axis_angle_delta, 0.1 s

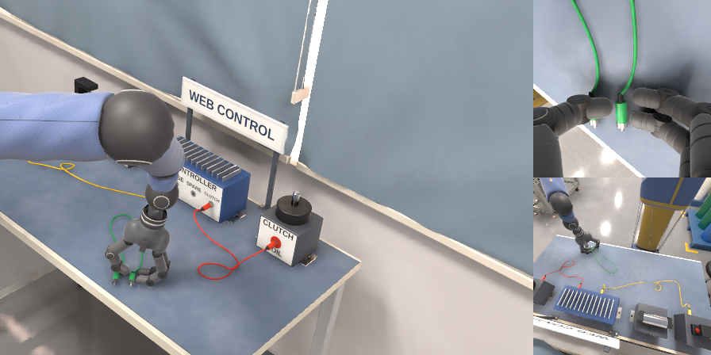R 603 -416 827, -16 17 -97, 65 -73 -23, 20, tips 0 -22 158, 15 20 160, -15 20 160. Camera -152 -1418 1925, 66 54 -52, 69 -71 13

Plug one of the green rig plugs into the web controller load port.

position: 0.0 0.0 0.0; rotation: 0.22 0.98 0.01 0.1; gripper: 1.3; thumb: 0.0 0.5 0.0; index: 0.0 -0.5 0.0; middle: 0.0 -0.5 0.0
